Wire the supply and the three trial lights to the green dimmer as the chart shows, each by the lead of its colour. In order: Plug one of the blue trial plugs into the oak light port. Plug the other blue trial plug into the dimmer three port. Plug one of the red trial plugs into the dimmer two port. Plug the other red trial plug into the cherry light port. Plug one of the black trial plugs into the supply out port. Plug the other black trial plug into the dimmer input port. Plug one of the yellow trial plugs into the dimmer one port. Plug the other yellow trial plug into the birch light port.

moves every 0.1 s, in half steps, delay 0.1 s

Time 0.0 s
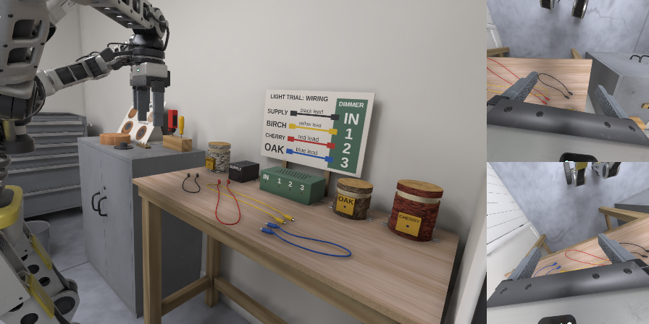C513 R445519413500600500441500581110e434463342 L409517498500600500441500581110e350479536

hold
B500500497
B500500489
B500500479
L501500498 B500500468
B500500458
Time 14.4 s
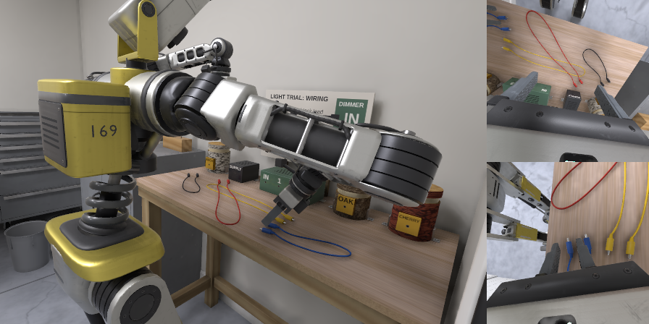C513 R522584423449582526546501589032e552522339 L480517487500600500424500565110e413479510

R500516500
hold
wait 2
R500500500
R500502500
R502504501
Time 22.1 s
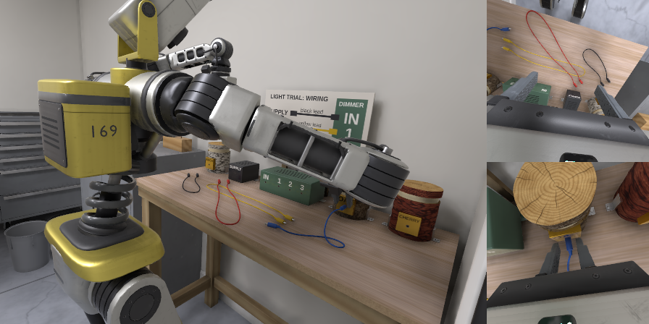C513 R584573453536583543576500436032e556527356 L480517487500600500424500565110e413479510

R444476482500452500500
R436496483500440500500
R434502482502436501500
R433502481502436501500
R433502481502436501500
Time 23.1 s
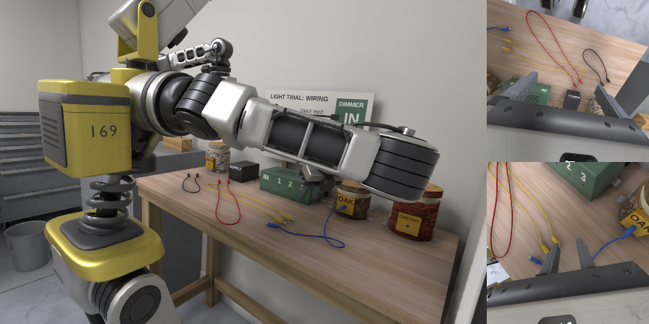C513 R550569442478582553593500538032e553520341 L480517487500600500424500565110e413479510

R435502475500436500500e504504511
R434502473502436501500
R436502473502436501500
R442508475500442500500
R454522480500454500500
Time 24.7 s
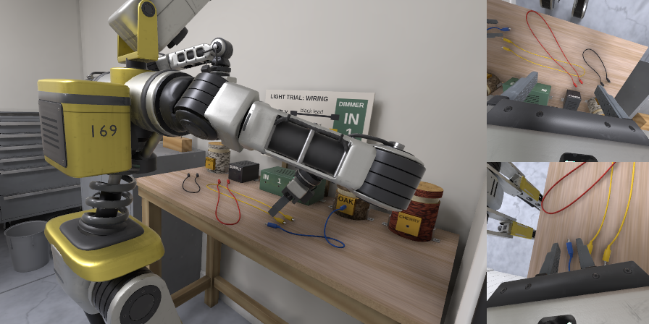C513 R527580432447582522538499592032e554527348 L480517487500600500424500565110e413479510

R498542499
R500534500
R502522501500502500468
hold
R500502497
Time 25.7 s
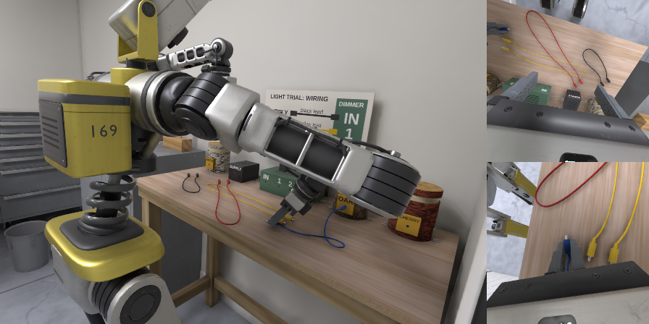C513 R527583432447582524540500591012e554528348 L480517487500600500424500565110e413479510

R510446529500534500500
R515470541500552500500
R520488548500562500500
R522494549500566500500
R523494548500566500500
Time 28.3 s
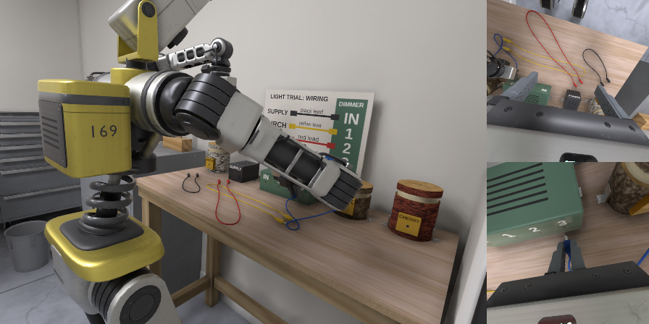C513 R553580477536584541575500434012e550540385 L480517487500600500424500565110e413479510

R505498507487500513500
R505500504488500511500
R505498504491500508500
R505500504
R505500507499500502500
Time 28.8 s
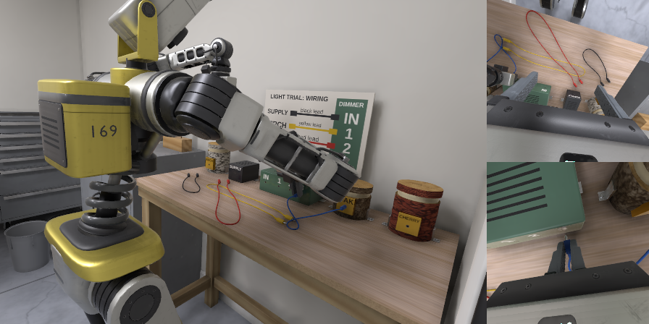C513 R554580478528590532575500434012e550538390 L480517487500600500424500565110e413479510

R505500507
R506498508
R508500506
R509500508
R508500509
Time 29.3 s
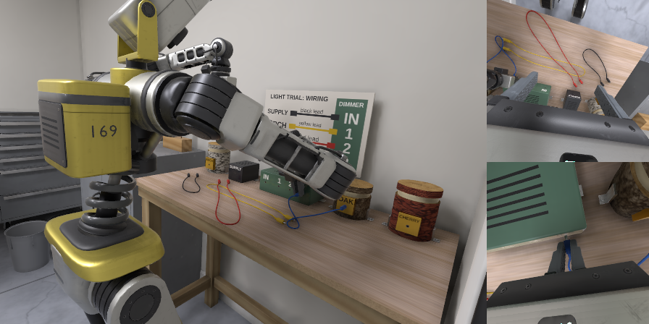C513 R556580480528591532575501434012e549538391 L480517487500600500424500565110e413479510

R509500510
hold
R506500508
hold
hold
R511500512
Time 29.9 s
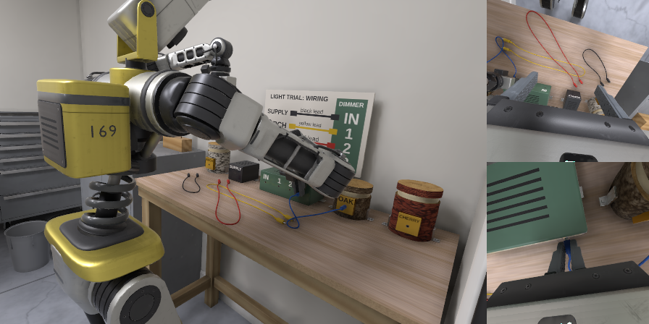C513 R556580480527591531575500434012e549537392 L479517487500600500424500565110e413479510

R516500518
R517500520
R516500518
hold
R514500517
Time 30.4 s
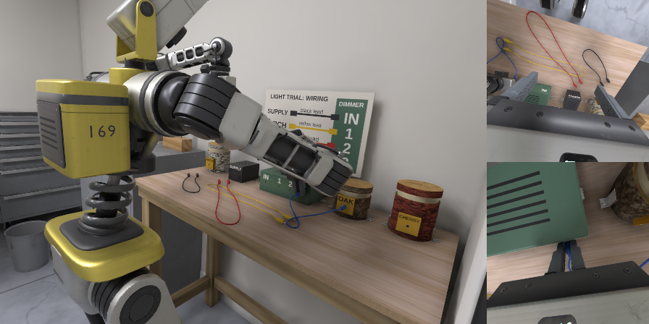C513 R557580481526592530575500434012e549537394 L479516486500600500424500565110e413479510

R508500509
R502500501
R500500500
hold
hold
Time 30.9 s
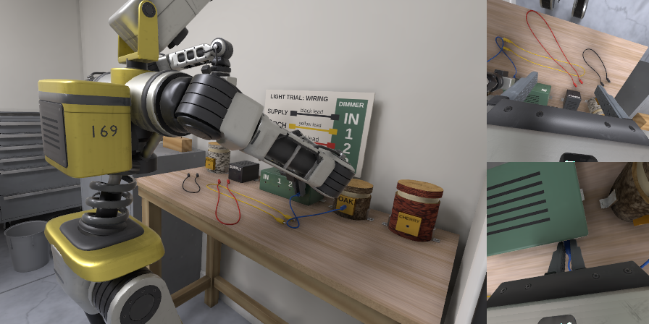C513 R557580481528591532575500434012e549537393 L480517487500600500424500565110e413479510

R500498500500500500520
hold
hold
hold
R498494499 L498500499499494502460
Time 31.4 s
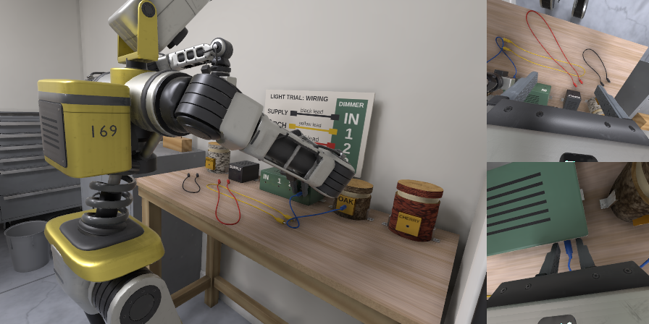C513 R557580481528591532575500434032e549537393 L480517487500600500424500565110e413479510

R494480495 L496500499499486502460
R484460494501498498500 L492502501496472502460
R473446498501494498500 L487502500493460505462
R453452518501486498500 L486502498491452505500
R430474546503474497500 L486502498489446504500
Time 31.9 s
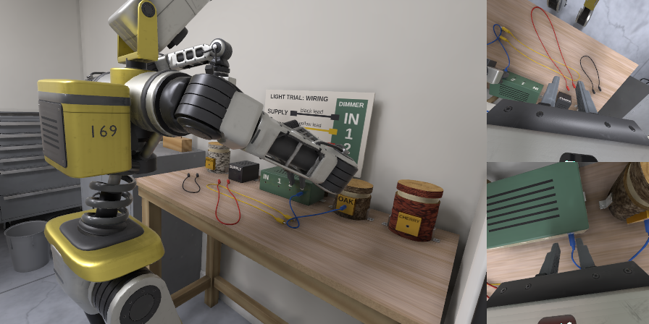C513 R551570482527590534578500437032e550534394 L477517487498600495408500540033e411479511

R417492566505468497500 L484502500490442502500
R413500573505466497500 L486502498490442502500e470494501
R414502572505466497500 L486502498489442501500
R411502572507466498500 L486502498487442500500
R411502572507466498500 L486502498488444498500
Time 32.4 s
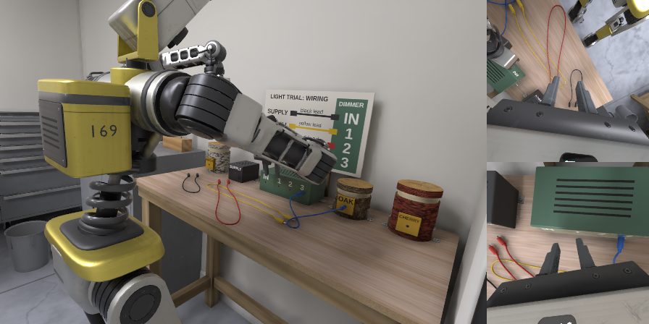C513 R527569501517587545594500465032e542534409 L473518486502599484401500486033e403479512

R411500572507464498500 L488502498490444497500
R413500570508464499500 L488502498490442497500
R413500570508466499500 L489502501489442494500
R413500570508466499500 L489500501491442492500e451502496
R411502569507466501500 L489500501492442494500e451500493
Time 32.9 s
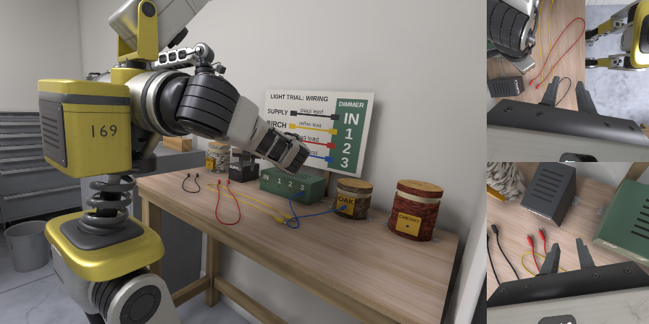C513 R503569520502584554600500497032e529533424 L470518486517596480422501437033e392481511

R423508561507470501500 L490500502492444494500e454504493
R440522547506478499500 L489502504492444491500e452506492
R463530529504486501500 L489502504493442489500
R483532512 L489502504495442491500
R497524503502498501500 L491502505496442489500
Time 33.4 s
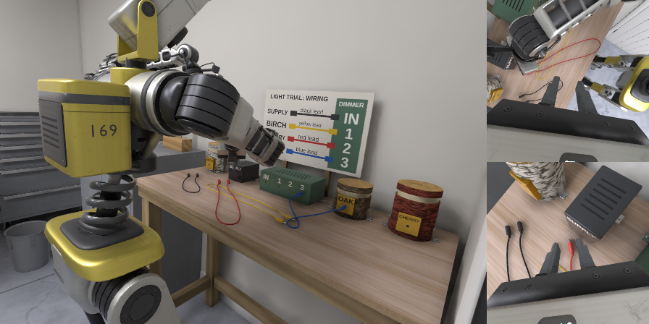C513 R489575531491582557599500515032e517533431 L467519487534593488466500406033e379483509

R502512501 L489500507498442490500
L486500507499442489500
L486500507499442489500
L488502508501446490500
L488502508502450491500e488490490
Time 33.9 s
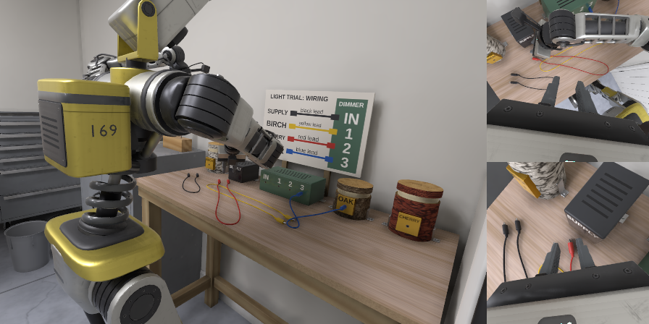C513 R489576531491582557599500516032e517534431 L464519489545589509519500402033e371484506

L489500507501460493500e492488491
L492500504501472496500
L495500503503482497500
hold
hold
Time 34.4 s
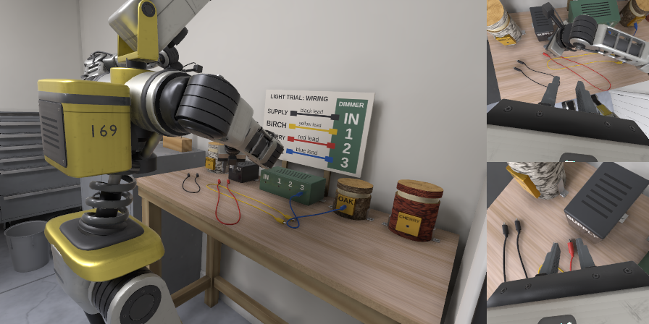C513 R489576531491582557599500515032e517534431 L462519490546586521542500409033e370482505

hold
R500514500
R500530500
R500542500
R500546500500502500500
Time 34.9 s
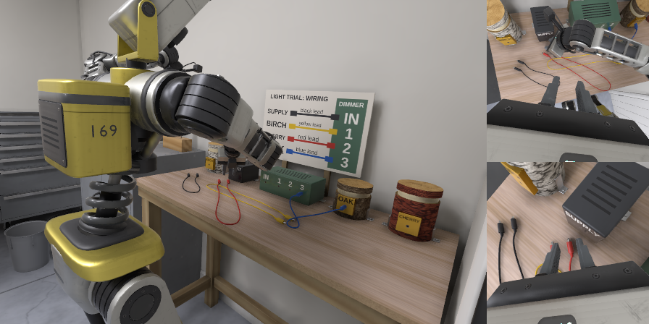C513 R489582531491582557599500516032e515536431 L462519490546586521541500409033e370482505

R500542500
R500530500
R500514500
R500504500
hold
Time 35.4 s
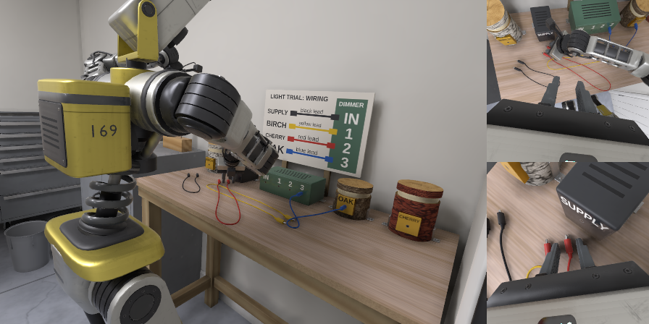C513 R489588531491582557599500515032e513538431 L462519490546586521541500409033e370482505

R500500500500500500468
hold
hold
hold
hold
hold
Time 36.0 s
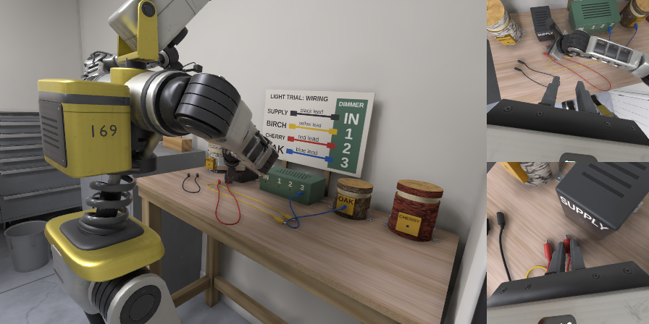C513 R490588531492582557599500515011e514538431 L462519490546586521541500409033e370482505

R500482500
R500462500
R505440497
R513432487500506500500
R535444461500518500500
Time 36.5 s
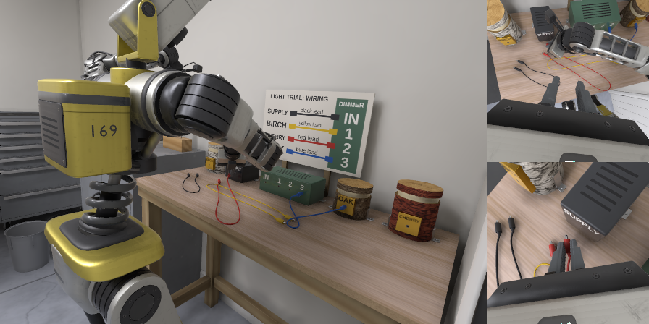C513 R491577530492582557599500513011e518534430 L462519490546586521541500409033e370482505

R558466434500532500500
R575486416499540502500
R581498409497542500500
R582502407497544500500e553526430
R582502407500546500500
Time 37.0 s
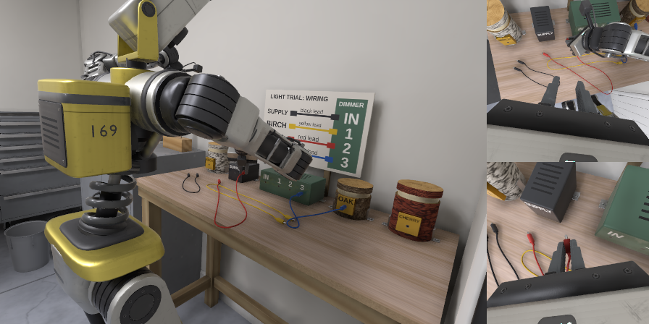C513 R510572508512582556598500478011e536538414 L462519490546586521541500409033e370482505

R582502404500546500500
R582502404497544500500
R583506410497544500500
R584512421498542499500
R580526454498532499500
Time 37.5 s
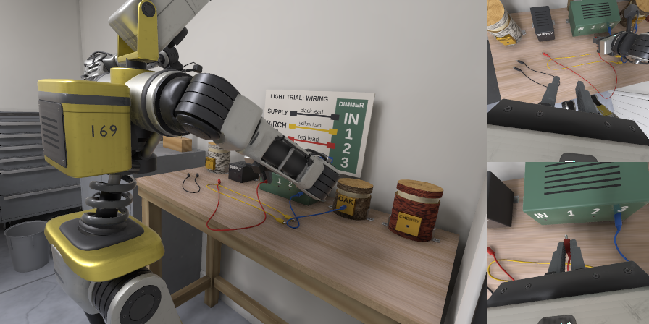C513 R532573484534582547581500441011e546542395 L462519490546586521541500409033e370482505

R569538489500520500500
R548536511500510500500
R527524517
R511512512
hold
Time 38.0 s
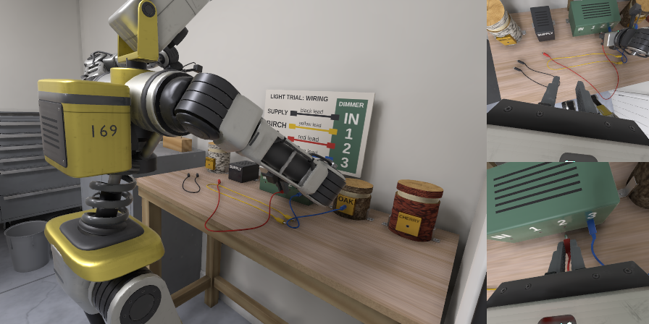C513 R543580485538582543575500434011e546543394 L462519490546586521541500409033e370482505

hold
hold
R505498504499500502500
R509496510497500503500
R511496515
R511500512
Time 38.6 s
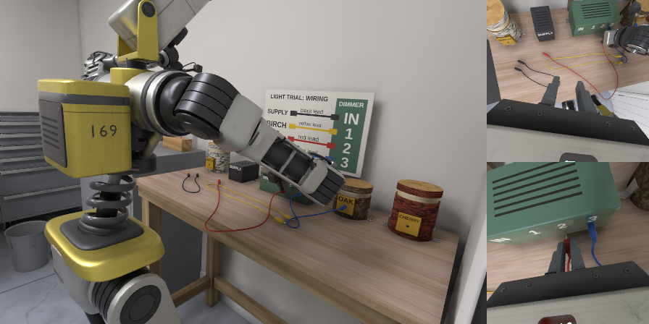C513 R545580487537583542575500434011e545542395 L462519490546586521541500409033e370482505

R508500509
R508500509
R509498510500500500500
R509498510
hold
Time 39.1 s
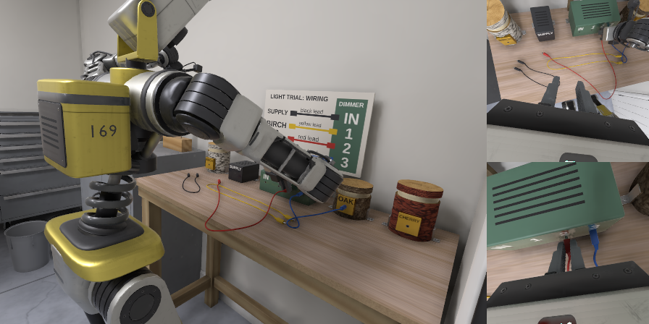C513 R546580488536583541575500434011e545542397 L462519490546586521541500409033e370482505

hold
R511498512
R516498518
R517498520
R516498518
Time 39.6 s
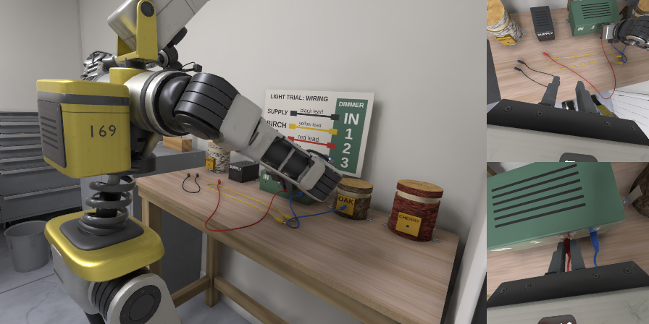C513 R547580490536584540575500433011e545541398 L462519490546586521541500409033e370482505

hold
hold
R508498509
R502498501
R500496500
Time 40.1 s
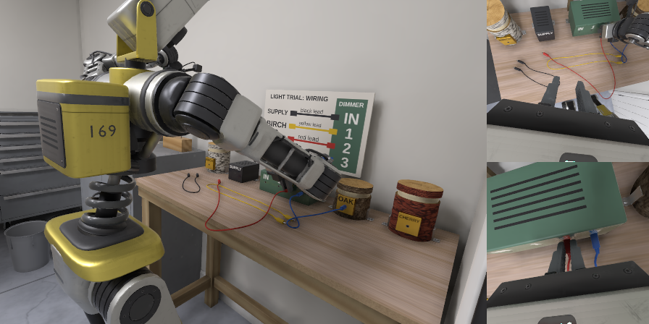C513 R547580490536584541575500433011e545541397 L462519490546586521541500409033e370482505

R500496500
hold
hold
R500500500500500500500
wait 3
R498500499500500500521
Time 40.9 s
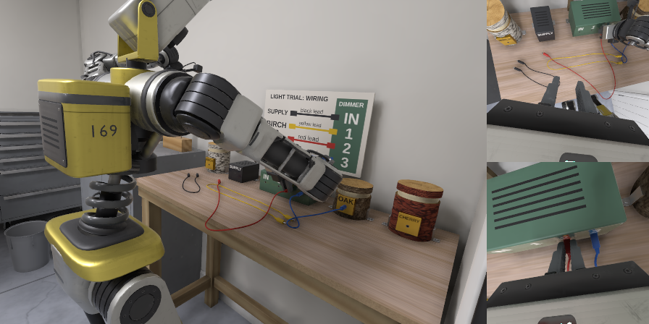C513 R547580490536583542575500434011e545542397 L462519490546586521541500409033e370482505

hold
hold
hold
R500494497 L496500505
R495478493501500498500 L485500511
R487458494501498498500 L471500523
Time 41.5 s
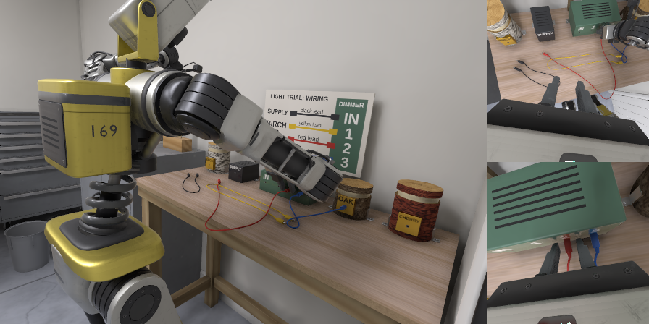C513 R547579489536583542575500434032e545541397 L461519491546586521541500409033e369483505

R469446500500492500500 L456500537
R446450515500484500500 L446500546
R421470541501474498500 L446502546
R405492561500464500500 L453502541
R401500569500462500500 L466500532
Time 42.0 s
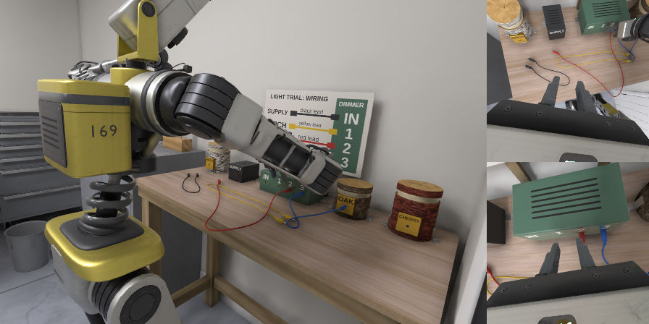C513 R533568494530583548584500446032e543538405 L449519501546586521541500409033e355495499

R401504566500462500500 L479500519
R401502566503460500500
R400502567503460500500
R398502566500460500500
R399502565500460500500 L500500500
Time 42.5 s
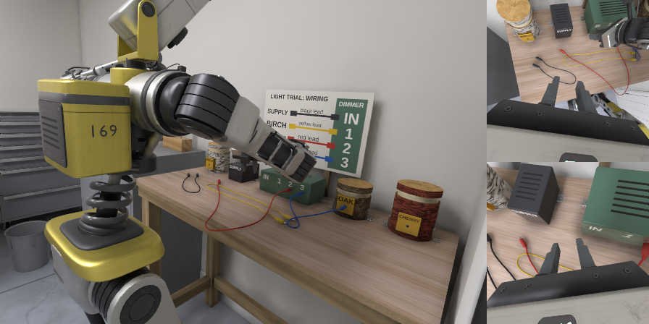C513 R506569513511582556598500480032e531536421 L445519504546586521541500409033e352497497

R401500563503462500500
R407506558503464500500
R425518549502470501500
R448528535502480501500
R473532517502490501500
